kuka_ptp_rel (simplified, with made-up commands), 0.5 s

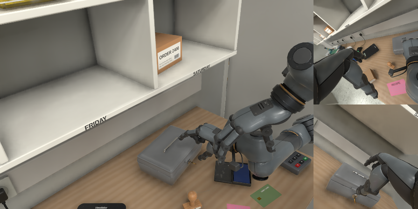R joints 34 34 -36 95 -25 -85 81, 692 -262 136, 50 -35 -79, 59 -53 61, 49, tips 17 4 124, 28 95 125, 6 44 75, -13 40 67. L joints 107 41 -71 75 -102 84 -123, 605 -43 315, 0 0 -100, -100 0 0, 96, tips 17 13 122, 29 -106 123, 6 -107 125, -18 -107 121. Torso joints 534. Camera 779 402 708, 3 -86 -51, -100 0 -6

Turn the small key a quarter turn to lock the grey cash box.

R: PTP_REL {A1 2.44, A2 -8.57, A3 0.85, A4 -9.34, A5 -7.92, A6 -10.44, A7 14.39}
R: GRIP(24.3)
R: SET_thumb({thumb_x 0.6, thumb_y 12.4, thumb_z -0.3})
R: SET_index({index_x -0.7, index_y -11.7, index_z 0.1})
R: SET_middle({middle_x 0.0, middle_y 0.1, middle_z -1.2})
R: SET_ring({ring_x -0.1, ring_y -0.1, ring_z -1.5})
